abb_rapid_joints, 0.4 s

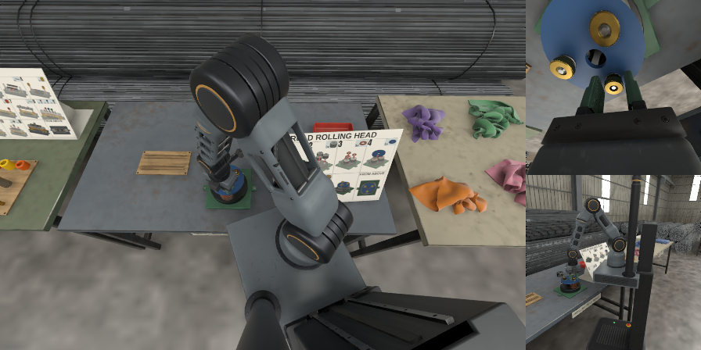R joints -31 29 133 0 18 78, 336 168 115, 0 0 -100, -73 -68 0, 34. Torso joints 572. Base. Head -20 63. Camera -1 145 800, 43 -16 -89, -34 -94 0
MoveAbsJ [-31.3,29.1,132.7,0.2,18.0,78.0], vmax, fine, tool0;
g_MoveTo 33.6;
Set_torso [572.0];
Set_base [0.0,0.0,0.0];
Set_head [-20.1,62.7];

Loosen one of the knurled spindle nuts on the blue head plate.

MoveAbsJ [-31.3,29.0,132.7,-0.1,18.2,115.5], vmax, fine, tool0;
g_MoveTo 0.0;
Set_base [-0.1,0.0,0.0];
Set_head [-20.0,62.6];
